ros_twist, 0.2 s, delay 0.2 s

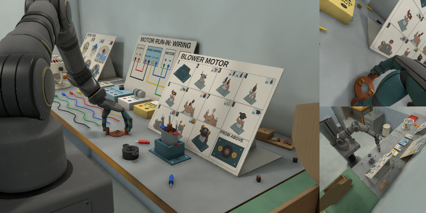R 416 360 24, 0 0 -100, 84 -55 0, 67, tips 13 2 105, 18 79 107, 3 84 105. Base. Camera -30 -522 411, 56 77 -30, 81 -58 -1

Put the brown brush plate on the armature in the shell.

twist: {linear: {x: -0.002, y: 0.001, z: 0.049}, angular: {x: 0.00, y: 0.00, z: 0.00}}
gripper: {position: 0.052}
thumb: {thumb_x: 0.000, thumb_y: 0.000, thumb_z: 0.000}
index: {index_x: 0.000, index_y: 0.000, index_z: 0.000}
middle: {middle_x: 0.000, middle_y: 0.000, middle_z: 0.000}
cmd_vel: {linear: {x: 0.000, y: 0.000}, angular: {z: 0.00}}
